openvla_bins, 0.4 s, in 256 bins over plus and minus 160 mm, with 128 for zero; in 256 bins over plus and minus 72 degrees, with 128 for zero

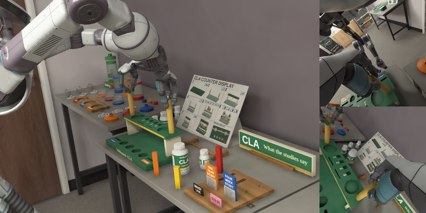R 36 -15 1674, 10 95 29, 48 -31 82, 14, tips 21 42 152, 34 76 154, 8 76 154. L -152 -89 1982, 10 95 29, 87 -23 44, 10, tips 30 -42 153, 35 -76 155, 7 -70 153. Base. Camera 744, -10 -95 -29

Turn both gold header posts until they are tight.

128 128 129 130 155 136 0 128 128 128 128 128 128 128 128 128 128 128 128 128 128 128 0 128 128 128 128 128 128 128 128 128 128 128 128
